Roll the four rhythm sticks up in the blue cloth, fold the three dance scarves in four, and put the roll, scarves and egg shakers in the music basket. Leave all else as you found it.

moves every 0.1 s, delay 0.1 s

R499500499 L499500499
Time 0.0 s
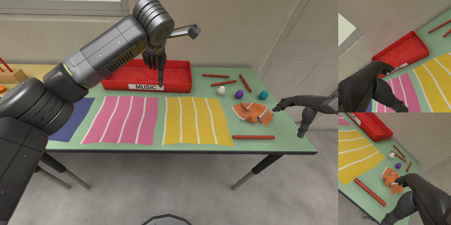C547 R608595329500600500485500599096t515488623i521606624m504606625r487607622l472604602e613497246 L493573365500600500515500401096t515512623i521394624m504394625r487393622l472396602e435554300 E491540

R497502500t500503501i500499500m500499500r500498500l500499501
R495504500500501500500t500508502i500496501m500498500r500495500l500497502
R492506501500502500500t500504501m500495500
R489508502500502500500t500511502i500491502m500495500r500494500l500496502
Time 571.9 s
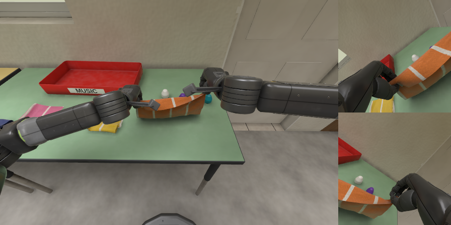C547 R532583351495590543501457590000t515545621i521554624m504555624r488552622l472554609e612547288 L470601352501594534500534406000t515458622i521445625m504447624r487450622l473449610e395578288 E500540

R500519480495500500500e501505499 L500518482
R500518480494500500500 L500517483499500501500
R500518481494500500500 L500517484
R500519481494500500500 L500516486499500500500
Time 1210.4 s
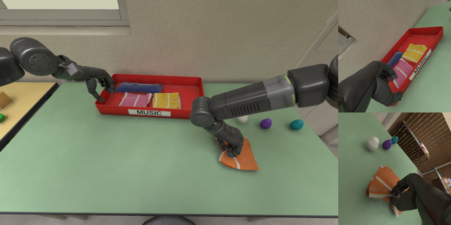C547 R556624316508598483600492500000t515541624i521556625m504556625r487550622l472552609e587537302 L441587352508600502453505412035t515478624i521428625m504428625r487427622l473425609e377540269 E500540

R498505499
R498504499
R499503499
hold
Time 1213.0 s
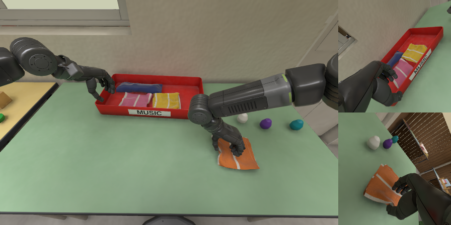C547 R554623316507598479600493500045t515517624i521577625m504577625r487578622l472580610e586537302 L441587352508600502453505412035t515478624i521428625m504428625r487427622l473425609e377540269 E500540

hold
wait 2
R498501498t500502500r500498500l500499500
R496501498t500504500i500497500m500497500r500497500l500498500
R494501498i500499500m500499500r500496500l500496500
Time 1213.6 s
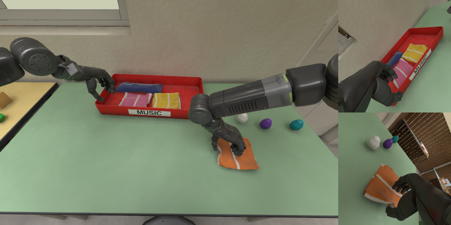C547 R554623316507598479600493500049t515515624i521579625m504579625r487580622l472581609e586537302 L441587352508600502453505412035t515478624i521428625m504428625r487427622l473425609e377540269 E500540

R494502498500501499500t501507500i500496500m500498500r500496500l501496500
R495503498t500503500i500496500m500496500r500497500
R498504499t500503500i500497500m500498500
R500504500t500499500l500499500
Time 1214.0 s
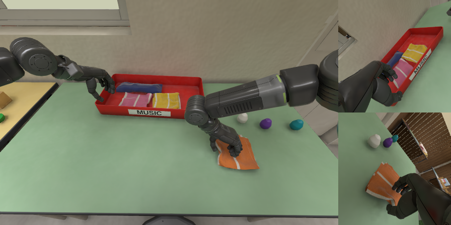C547 R552624315508597479600492499040t515521624i521575625m504576625r487575622l473577609e584538303 L441587352508600502453505412035t515478624i521428625m504428625r487427622l473425609e377540269 E500540

R501506500m500499500
R500506499
R500505499
hold
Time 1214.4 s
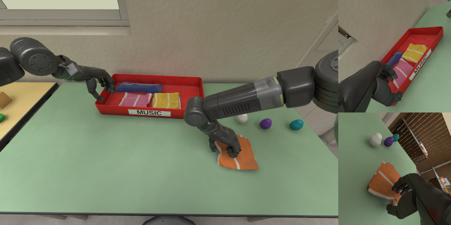C547 R552626315508597479600492499039t515520624i521574625m504574625r487575622l473576609e583540304 L441587352508600502453505412035t515478624i521428625m504428625r487427622l473425609e377540269 E500540

hold
hold
R501502499
R501503499500499500500
hold
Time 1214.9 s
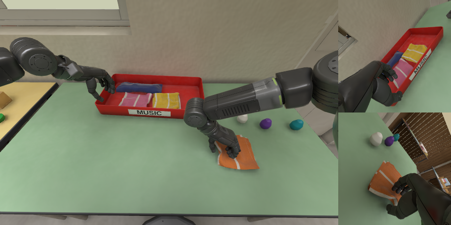C547 R552626316508597479600492499039t515520624i521574625m504574625r487575622l473576609e583540304 L441587352508600502453505412035t515478624i521428625m504428625r487427622l473425609e377540269 E500540

R500502500
R500502500
hold
hold
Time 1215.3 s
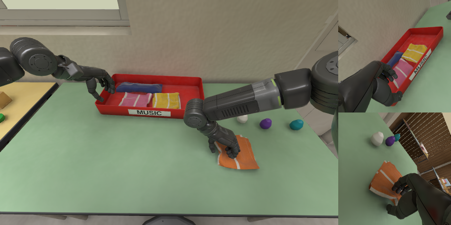C547 R552627316508597479600492500039t515520624i521574625m504574625r487575622l473576609e583540304 L441587352508600502453505412035t515478624i521428625m504428625r487427622l473425609e377540269 E500540

hold
R501501499
R501502498
R501503498
hold
hold
R501503499
R501503499500500500500
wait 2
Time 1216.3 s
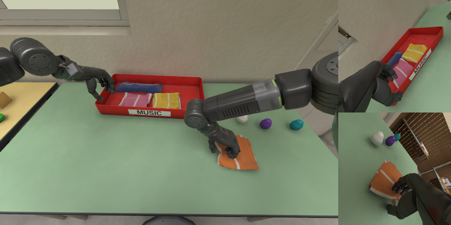C547 R552627316507598479600492500039t515520624i521574625m504574625r487575622l473576609e584540304 L441587352508600502453505412035t515478624i521428625m504428625r487427622l473425609e377540269 E500540

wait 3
R501504498t500501500i500499500r500496500l500496500
R502503498t500505500i500497500m500499500r500494500l500494500
R503503498t500506499i500496499
Rt500507499m500498499r500497500
R503503499500500499500i500497499m500498499r500497500l500498500
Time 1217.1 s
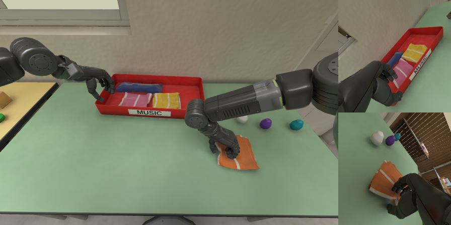C547 R552627315507598479600493500033t514523624i521571625m504573625r487569622l472570609e584541304 L441587352508600502453505412035t515478624i521428625m504428625r487427622l473425609e377540269 E500540

R503502499t501504500i500498500m500498500r500498500
R504502499500499498500
R504502500t501503500m500498500r500499500l500499500
R503502500i500499500m500498500r500498500l500498500
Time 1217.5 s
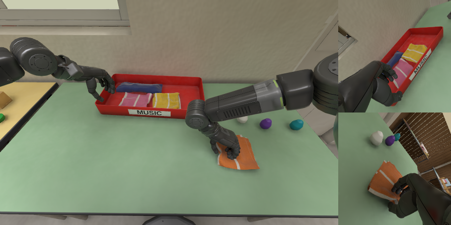C547 R553628315508597479600492500028t514527623i521568625m504571625r487567622l472569609e584541304 L441587352508600502453505412035t515478624i521428625m504428625r487427622l473425609e377540269 E500540

R503502499t501504500i500498500m500498500
R504502499500500499500t501503500r500498500l500498500
Rt501503500i500498500m500498500l500498500
R503503499t501503500i500498500m500498500r500498500l500498500
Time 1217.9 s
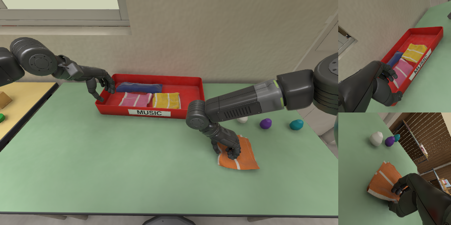C547 R554628315509597479600491501024t514529623i521567625m504569625r487565622l472567610e584540304 L441587352508600502453505412035t515478624i521428625m504428625r487427622l473425609e377540269 E500540

Ri500498500m500498500l500498500
Rt501503499i500498500m500498500r500498500l500498500
Rt501504499i500498500m500498500r500498500l500498500
Ri500498500m500498500
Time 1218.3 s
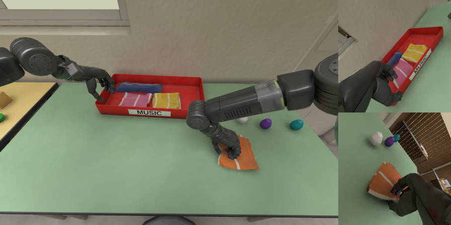C547 R554628315510597479600490501019t514531623i521564625m504566625r487563622l472564610e585540304 L441587352508600502453505412035t515478624i521428625m504428625r487427622l473425609e377540269 E500540

hold
Rm500499500r500499500l500499500
Rt501502500i500499500m500499500r500499500
Rt501504500i500497500m500498500l500499500
R502502500t502507499i500496499m500497500r500499500l500499500
R502503500500500499500t502508498i500495499m500497499r500498500l500498500
R503503499t501507498i500495499m500497499r500497500l500497500
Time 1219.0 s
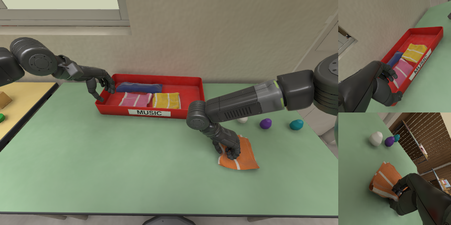C547 R554628315510597479600490501011t515536623i521561625m504563625r487561622l472562609e585541304 L441587352508600502453505412035t515478624i521428625m504428625r487427622l473425609e377540269 E500540

hold
R503502499m500498500
Rt501505499i500496499r500499500
R503503499r500499500l501499500
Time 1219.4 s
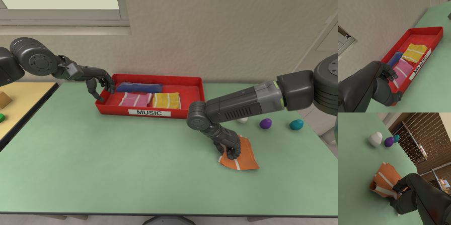C547 R555628315511597479599489501005t516539622i521558624m504560624r487558622l472559609e585541304 L441587352508600502453505412035t515478624i521428625m504428625r487427622l473425609e377540269 E500540

Rm500498500
R502503499500500500500t500504499i500497499r500498500l500498500
R501503499
Rt500505498i500497499m500498499
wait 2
